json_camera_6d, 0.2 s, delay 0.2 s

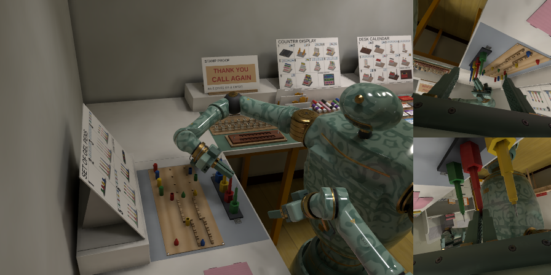R 85 134 1256, 79 60 -6, 41 -46 79, 5. L 229 214 1015, -37 26 89, -88 22 -43, 80. Base. Camera 901, 5 -85 -53
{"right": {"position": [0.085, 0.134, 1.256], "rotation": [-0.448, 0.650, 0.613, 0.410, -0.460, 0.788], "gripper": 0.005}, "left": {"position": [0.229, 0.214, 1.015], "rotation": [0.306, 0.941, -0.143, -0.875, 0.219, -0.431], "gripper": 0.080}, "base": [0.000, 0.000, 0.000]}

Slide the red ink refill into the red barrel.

{"right": {"position": [0.085, 0.133, 1.257], "rotation": [-0.448, 0.650, 0.613, 0.410, -0.460, 0.787], "gripper": 0.015}, "left": {"position": [0.229, 0.214, 1.015], "rotation": [0.306, 0.941, -0.143, -0.875, 0.219, -0.431], "gripper": 0.080}, "base": [0.000, 0.000, 0.000]}
